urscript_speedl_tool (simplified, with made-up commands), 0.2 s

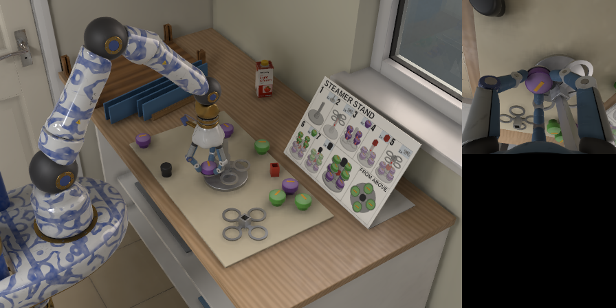R -66 1132 1346, -1 100 -1, 95 1 33, 40, tips 0 -28 146, 24 14 145, -24 14 146. Camera 1192, 0 63 78, 100 0 0

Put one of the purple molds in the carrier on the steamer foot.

speedl(in_tool([0.000, 0.000, 0.000, 0.00, 0.00, 0.00]), a=5)
rq_move(209)
set_thumb([0.000, -0.027, 0.011])
set_index([0.035, 0.018, 0.019])
set_middle([-0.036, 0.020, 0.019])
